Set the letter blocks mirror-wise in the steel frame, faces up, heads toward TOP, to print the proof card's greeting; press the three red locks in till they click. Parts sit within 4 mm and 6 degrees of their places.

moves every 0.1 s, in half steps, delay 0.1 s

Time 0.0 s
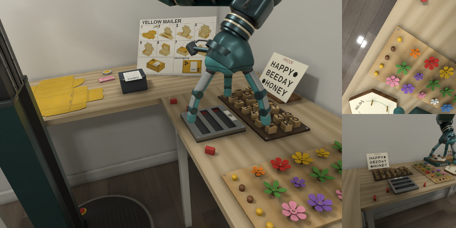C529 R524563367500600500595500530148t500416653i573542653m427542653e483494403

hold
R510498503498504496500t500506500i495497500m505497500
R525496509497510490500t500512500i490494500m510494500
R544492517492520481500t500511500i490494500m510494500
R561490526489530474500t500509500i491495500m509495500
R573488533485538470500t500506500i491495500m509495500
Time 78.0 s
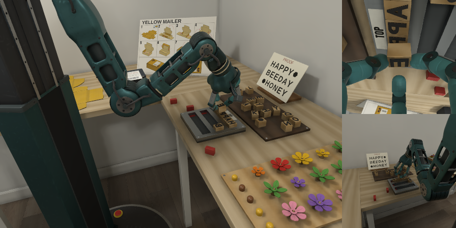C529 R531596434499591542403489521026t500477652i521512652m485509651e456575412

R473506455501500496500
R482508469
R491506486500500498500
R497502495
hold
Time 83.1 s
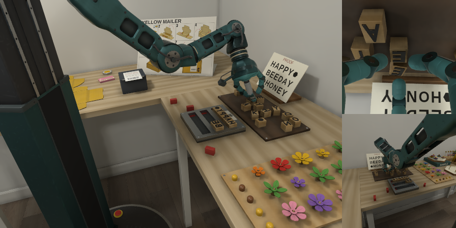C529 R569603459538592512518480596031t500475652i520511651m480512651e491552440

R500512500t500502500i500500501m500500501
R500506500t500503500i498499501m502499501
Rt500505500
Ri497498500m504498500
R500500500t500502500i497498499m503498499
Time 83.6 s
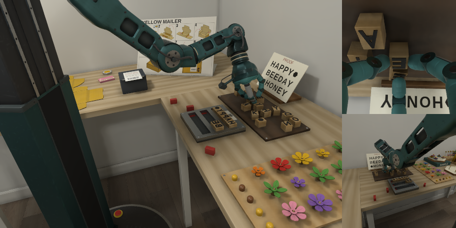C529 R569604459539592512518480596025t500479653i518511653m482510652e491552440

Rt500503498i494497497m504498498
hold
Rt500505498i494496497m504498498
Ri495497498m503498499
Rm502499500
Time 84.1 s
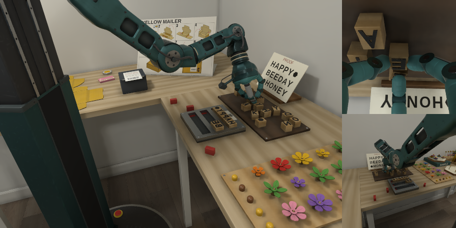C529 R569604459539592512518480596020t500480652i517510652m487508650e491552440

R500492500
R500486500500498500500
R500484500500486500500
R500488500500468500500
R500490500500454500500
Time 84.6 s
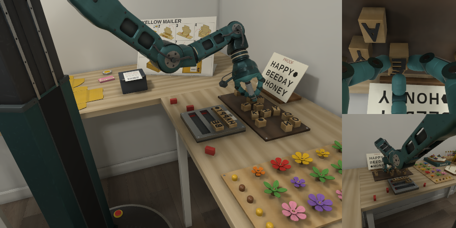C529 R569602459537592516508480598020t500480652i517510652m487507650e491553438

R498490500502444500500
R500486500502436498500
R498486500500430498500
R498484502500426500500
R498486502500426500500
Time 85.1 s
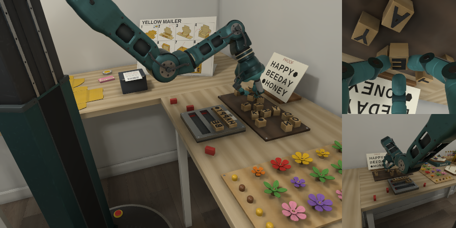C529 R568598460523591534454479586020t500480652i517510652m487507650e488558432

R498490498500426500500
R497498495500428500500
R498502498500432500500
R498506498500438498500
R498508500500448498500
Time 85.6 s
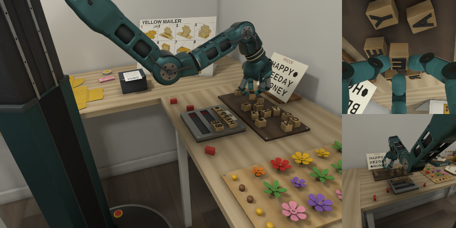C529 R567598460499591541413480544020t500480652i517510652m487507650e491557427

R498508500500458500500
R498516500500474500500
R500522500
R498526500
R500520500
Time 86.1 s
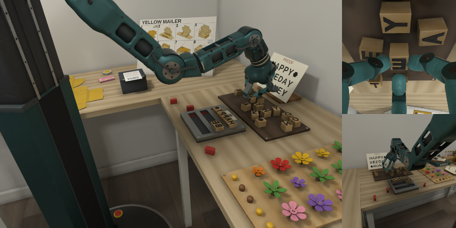C529 R567602460491591540405480525020t500480652i517510652m487507650e492556426

R500516500
R500510500t500503499i496498499
R500506500t500501500i499499500
Rt500499500i501500500
Rt500499500i501501500m499501500
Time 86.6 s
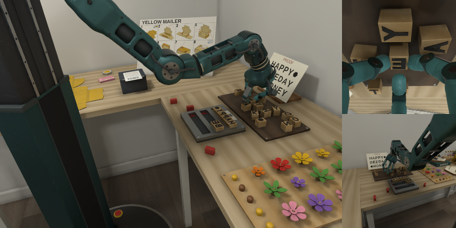C529 R567604460491591540405480526021t500479653i518510652m487507650e492556426

Rt500498499i502501499m498501500
Rt500498499i503502500m497502500
Rt500498499i504502500m497502500
Rt500498500
Rt500499500i505503501
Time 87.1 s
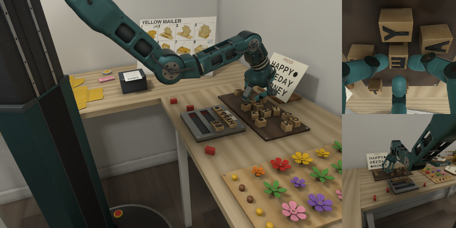C529 R567604460491591540405480526026t500476652i519511651m484509650e492556426

hold
hold
Ri504502501
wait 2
Ri503502501
R498500500
R498496500
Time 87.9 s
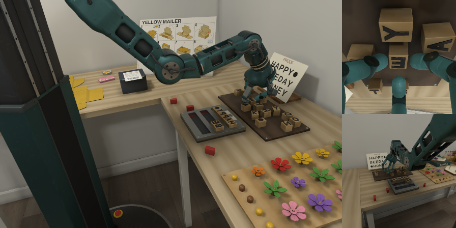C529 R567604460491591540405480526029t500476652i522513652m484509650e492556426

R500492500500510500500i502501501
R500490500500524500500i499499501m498501501
R500492500500540500500t500500501i498499500m496502502
R502492500500554500500m496502502
R502488500500564500500t500497500i501501499m494503501
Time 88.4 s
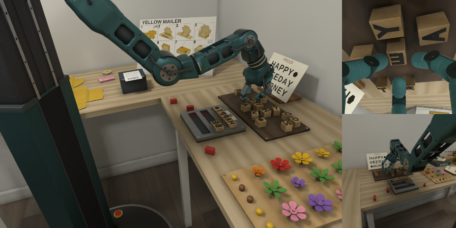C529 R567602460502591541415480549032t500475652i522513653m481511652e489558427

R502488500500570500500t500497500i502501500
R502488498500576500500
R502486498500578500500m498501500
R500486500500578500500
R496490499500578502500
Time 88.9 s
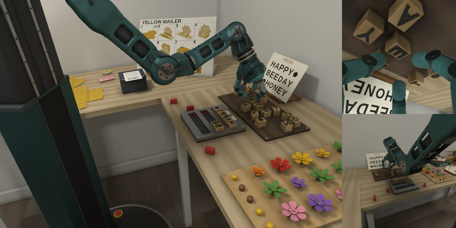C529 R568599459527591531463480591038t500473652i524514653m476514652e487558433

R494494499500574502500
R494496499500568500500
R495498497500560500500
R497500497500550500500
R497500497500536500500
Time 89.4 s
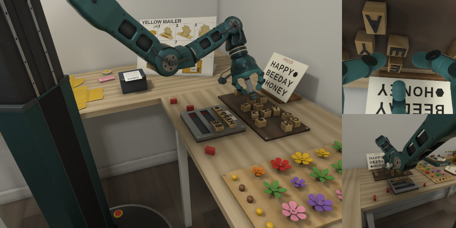C529 R567598458539591512519480596038t500473652i524514653m476514652e490553439

R498500500
hold
hold
hold
R510512502500504502500
R520522504500506502500
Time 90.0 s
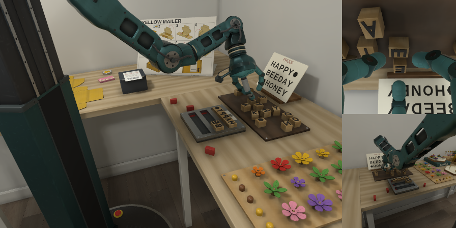C529 R568599458540591508526480594038t500473652i524514653m476514652e491552440

R520526504
R510522502
R504516501
R500510500t500502500i497498500m502499500
R500506500t500505500i496498500m504498500
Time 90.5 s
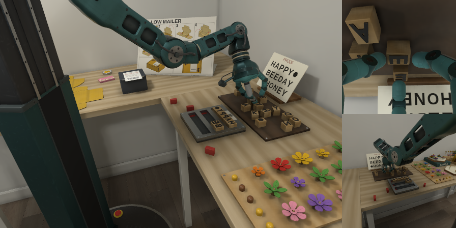C529 R570604459539592508528480594038t500473652i524514653m476514652e494549441

R500504500
Rt500501500i497499499m502499500
Rt500503498i494497497m504498498
hold
Rt500505498i494496498m504498498
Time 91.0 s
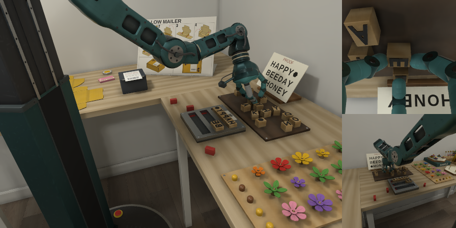C529 R570604459539592508528480594029t500476652i520512652m482511651e494549441

hold
hold
R500492500
R500482500500498500500
R498468500500486498500
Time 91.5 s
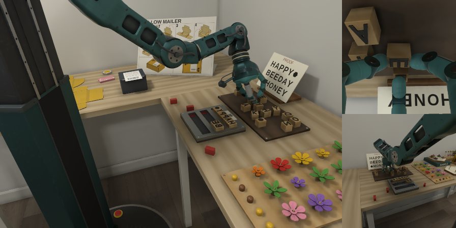C529 R570603459539592508528480594027t500476652i520512652m483510650e494549441

R493462496498472498500
R473468484499458496500
R452482469497448495500
R434494457497442495500
R427496451497436495500
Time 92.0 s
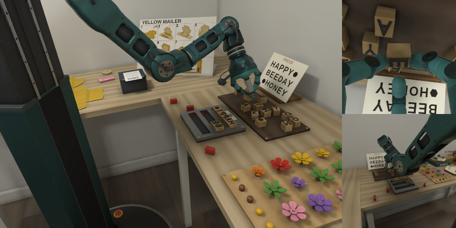C529 R562596454537591521491481598027t500476652i520512652m483510650e482562433

R424498453497432495500
R424500453495428493500
R426500453497428493500
R427500451497428493500
R427500451497430495500
